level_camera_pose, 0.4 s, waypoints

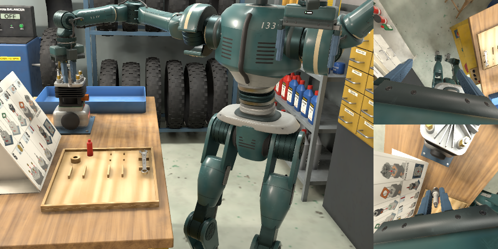R -414 373 1387, 1 100 -1, 74 0 67, 20. L 284 178 914, 0 100 0, -86 0 51, 110. Base. Camera 617, 1 36 93, 100 -3 0
R396593597501600499574500567020 L571544479500600500414500551110 B500500500

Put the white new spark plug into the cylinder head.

R389584621501600500528500596000
